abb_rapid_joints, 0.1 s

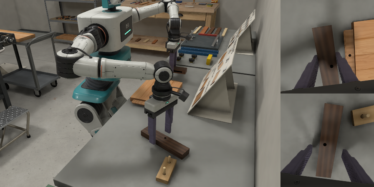R joints 104 80 -109 98 -89 84 -132, 413 -471 35, 0 0 -100, -50 -87 0, 80. L joints 105 37 -105 118 -82 79 72, 378 125 64, 0 0 -100, -13 -99 0, 44. Torso joints 330. Base. Camera 526 -1180 602, -23 85 -48, 97 25 -2
T_ROB_R: MoveAbsJ [103.8,79.7,-109.5,98.1,-88.5,84.0,-132.2], vmax, fine, tool0;
T_ROB_R: g_MoveTo 79.8;
T_ROB_L: MoveAbsJ [105.1,36.6,-105.4,118.1,-82.2,78.9,71.6], vmax, fine, tool0;
T_ROB_L: g_MoveTo 44.5;
Set_torso [330.1];
Set_base [0.0,0.0,0.0];

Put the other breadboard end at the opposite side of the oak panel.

T_ROB_R: MoveAbsJ [102.0,79.6,-110.0,98.0,-89.2,81.6,-132.1], vmax, fine, tool0;
T_ROB_L: MoveAbsJ [105.2,36.6,-105.4,118.1,-82.1,78.9,71.6], vmax, fine, tool0;
T_ROB_L: g_MoveTo 34.5;
